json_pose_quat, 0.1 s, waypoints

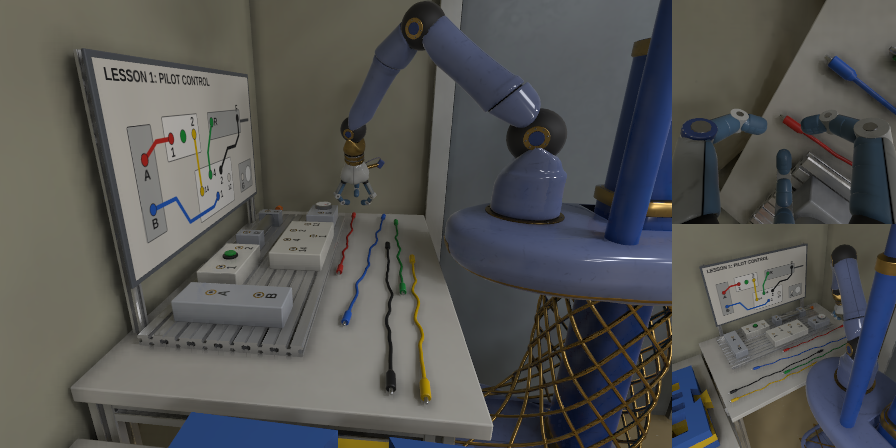R 459 -331 53, -1 -34 -94, 0 94 -34, 41, tips 0 -29 133, 25 14 133, -25 14 133. Base. Camera 375 848 378, 12 -94 -32, -99 -12 -1
{"arm": {"position": [0.459, -0.331, 0.053], "rotation": [0.005, -0.001, -0.985, 0.175], "gripper": 0.041, "thumb": [0.000, -0.029, 0.133], "index": [0.025, 0.014, 0.133], "middle": [-0.025, 0.014, 0.133]}, "base": [0.000, 0.000, 0.000]}

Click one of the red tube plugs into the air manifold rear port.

{"arm": {"position": [0.459, -0.330, 0.050], "rotation": [0.004, -0.001, -0.984, 0.176], "gripper": 0.042, "index": [0.025, 0.014, 0.132]}}
